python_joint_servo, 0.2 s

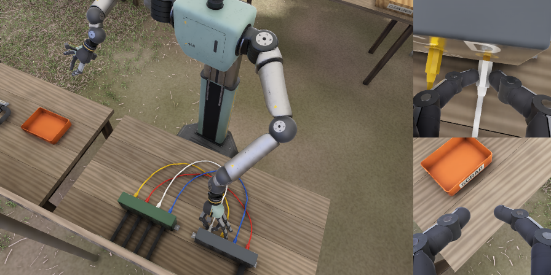R joints 104 117 -114 131 -48 -43 -150, 399 -582 1108, 58 -41 -71, -57 -82 1, 25, tips 0 -22 145, 23 102 129, 0 21 147, -23 101 131. L joints 78 43 -118 78 -34 -31 -141, 674 376 899, 52 23 -82, 19 -97 -16, 8, tips 0 16 144, 23 -78 145, 0 -10 146, -23 -87 141. Torso joints 889. Base. Camera 949 423 2148, -46 -20 -86, -49 87 6
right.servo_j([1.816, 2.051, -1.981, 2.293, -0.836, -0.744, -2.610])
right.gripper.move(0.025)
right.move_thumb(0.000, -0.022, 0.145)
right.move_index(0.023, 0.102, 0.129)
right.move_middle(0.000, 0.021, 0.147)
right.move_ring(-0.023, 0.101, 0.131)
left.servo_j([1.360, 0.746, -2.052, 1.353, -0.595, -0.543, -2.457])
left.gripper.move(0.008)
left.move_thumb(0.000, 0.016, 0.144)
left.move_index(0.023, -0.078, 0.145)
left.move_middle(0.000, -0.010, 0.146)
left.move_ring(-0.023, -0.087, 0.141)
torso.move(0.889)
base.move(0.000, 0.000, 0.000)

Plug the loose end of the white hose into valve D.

right.servo_j([1.816, 2.047, -1.982, 2.291, -0.837, -0.745, -2.607])
right.move_middle(0.000, 0.020, 0.147)
right.move_ring(-0.023, 0.104, 0.128)
left.servo_j([1.359, 0.735, -2.049, 1.328, -0.592, -0.532, -2.462])
left.gripper.move(0.000)
left.move_thumb(0.000, -0.006, 0.133)
left.move_middle(0.000, 0.024, 0.124)
left.move_ring(-0.023, -0.088, 0.141)
